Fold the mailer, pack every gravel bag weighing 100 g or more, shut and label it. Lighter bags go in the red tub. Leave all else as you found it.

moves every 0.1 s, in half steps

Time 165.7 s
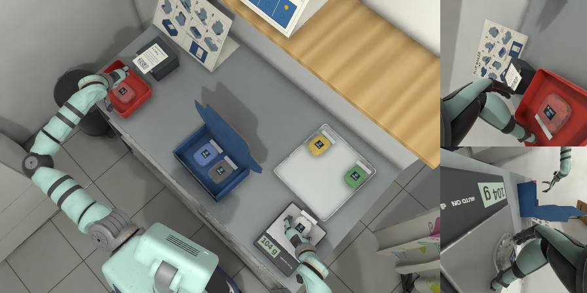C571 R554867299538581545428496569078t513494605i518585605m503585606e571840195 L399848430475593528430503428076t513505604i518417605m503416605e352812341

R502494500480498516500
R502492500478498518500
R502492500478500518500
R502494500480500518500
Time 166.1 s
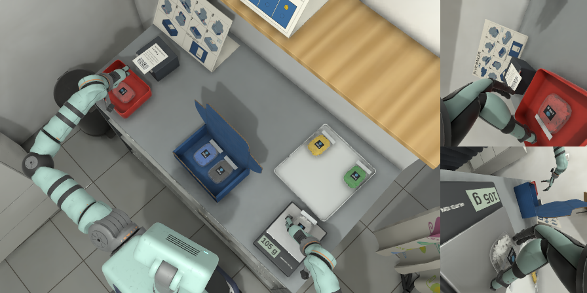C571 R555866299526591531428497569078t513494605i518585605m503585606e574834200 L399848430474593528430502428076t513505604i518417605m503416605e352812341

R502494500480500518500
R502492500478500518500
R502492498483498515500
hold
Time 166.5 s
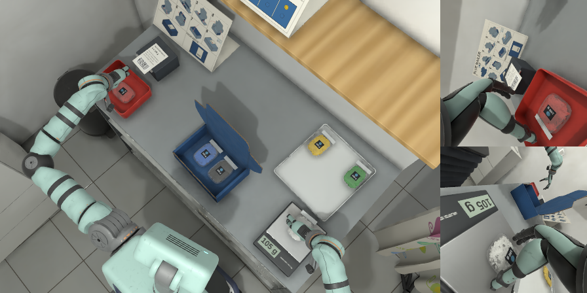C571 R555865300514598517428498569078t513494605i518585605m503585606e576831206 L399848430475593528430503428076t513505604i518417605m503416605e352812341

hold
hold
R500502498t500504500i500495500m500496500
R500508498
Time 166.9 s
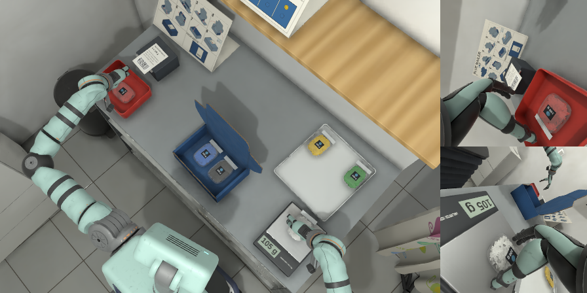C571 R555866299513598516427498569073t513496605i518582606m503583606e576831206 L399848430475593528430503428076t513505604i518417605m503416605e352812341

Rt500504500i500496500
Rt500503500i500496500m500496500
Rt500503500i500496500m500496500
Rt500503500i500496500m500496500
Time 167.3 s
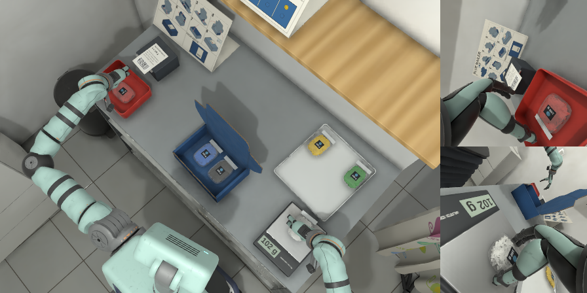C571 R555867299513598516427498569065t513500605i518577606m503578606e575832206 L399848430475593528430503428076t513505604i518417605m503416605e352812341

Rt500503500i500496500m500496500
Rt500498500i500501500m500496500
Rm500495500
Rt500504500i500498500m500500499
